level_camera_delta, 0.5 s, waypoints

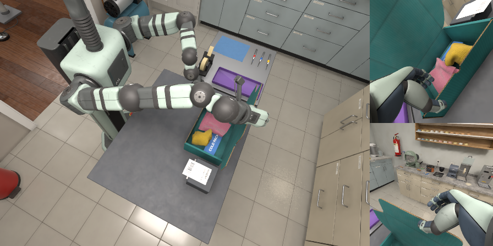R 268 541 320, 27 76 59, 90 1 -43, 36, tips 13 15 104, 17 63 105, 3 64 105, -10 65 102. L 137 814 504, 0 100 0, -83 1 55, 49, tips 13 -8 105, 18 -70 105, 3 -71 105, -10 -71 102. Base. Camera 929, 5 89 44, 100 -5 0

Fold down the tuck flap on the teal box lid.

R500501500500500500500t500500500i500500500m500499499r500500500 L502501498500500500501t500500500i500501500m500500500r500500500 B500500500
